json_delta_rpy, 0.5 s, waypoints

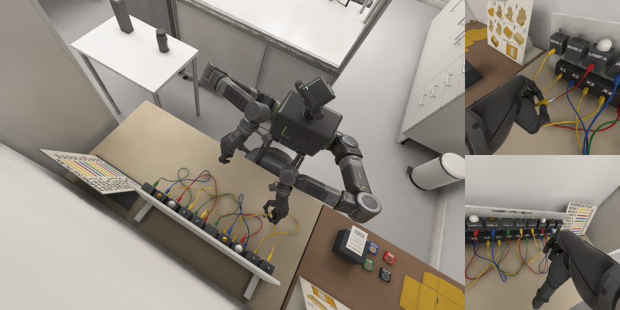R 472 -177 323, 16 23 -96, 82 -58 0, 67, tips 0 -27 114, 17 67 108, 6 43 74, -10 41 66, -21 39 59. L 531 58 124, 40 -34 -85, -54 -84 8, 1, tips 18 -35 106, 19 -57 108, 7 -45 62, -10 -42 56, -22 -42 51. Base. Camera 815 -55 1105, -42 -16 -89, -52 85 9

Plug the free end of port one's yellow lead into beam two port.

{"right": {"position": {"x": 0.0, "y": -0.6, "z": -0.1}, "rotation": {"roll": 0.1, "pitch": 0.0, "yaw": 0.0}, "grip": 0.69, "thumb": {"thumb_x": -0.5, "thumb_y": 0.0, "thumb_z": 0.4}, "index": {"index_x": -0.4, "index_y": -0.2, "index_z": -0.3}, "middle": {"middle_x": 0.0, "middle_y": 0.1, "middle_z": 0.2}, "ring": {"ring_x": 0.0, "ring_y": 0.0, "ring_z": 0.2}, "little": {"little_x": 0.3, "little_y": -0.1, "little_z": -0.6}}, "left": {"position": {"x": 63.9, "y": 18.6, "z": 21.1}, "rotation": {"roll": -0.3, "pitch": 1.7, "yaw": 30.0}, "thumb": {"thumb_x": 2.7, "thumb_y": -17.2, "thumb_z": -10.3}, "index": {"index_x": 3.7, "index_y": 17.9, "index_z": -12.9}, "middle": {"middle_x": 0.0, "middle_y": 0.8, "middle_z": 0.5}, "ring": {"ring_x": -0.5, "ring_y": 0.5, "ring_z": 0.6}, "little": {"little_x": 0.4, "little_y": 0.0, "little_z": -0.1}}}
